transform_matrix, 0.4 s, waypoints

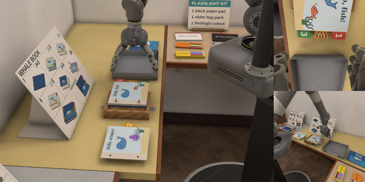R 495 243 95, -1 3 -100, 67 75 2, 152, tips 0 -92 176, 30 89 178, 0 90 178, -30 90 178. Base. Camera -636 1039 804, 69 -50 -52, -59 -81 -1
matrix: -0.746 0.666 -0.006 0.495 0.665 0.746 0.030 0.243 0.024 0.018 -1.000 0.095; gripper: 0.152; thumb: 0.000 -0.092 0.176; index: 0.030 0.089 0.178; middle: 0.000 0.090 0.178; ring: -0.030 0.090 0.178
base: 0.000 0.000 0.000

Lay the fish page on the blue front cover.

matrix: -0.750 0.661 0.004 0.382 0.661 0.750 0.011 0.349 0.004 0.011 -1.000 0.096
